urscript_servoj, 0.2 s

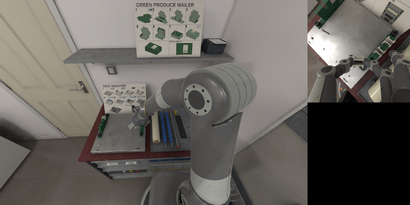R joints -21 16 15 126 19 21 52, 452 340 151, 18 37 -91, 73 -67 -13, 22, tips 0 -24 175, 30 95 176, 0 21 178, -30 95 176. Torso joints 763. Base. Camera 22 165 816, 72 7 -69, 10 -99 0
servoj([-0.3664, 0.2878, 0.2638, 2.2014, 0.3353, 0.3667, 0.8996])
rq_move(218)
set_thumb([0.000, -0.024, 0.175])
set_index([0.030, 0.095, 0.176])
set_middle([0.000, 0.021, 0.178])
set_ring([-0.030, 0.095, 0.176])
set_torso([0.763])
set_base([0.000, 0.000, 0.0000])

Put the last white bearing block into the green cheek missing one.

servoj([-0.5524, 0.3197, 0.1589, 2.1491, 0.2351, 0.3158, 1.1924])
rq_move(243)
set_thumb([0.000, -0.012, 0.170])
set_middle([0.000, 0.001, 0.170])
set_ring([-0.030, 0.096, 0.176])
set_base([0.000, 0.000, 0.0003])
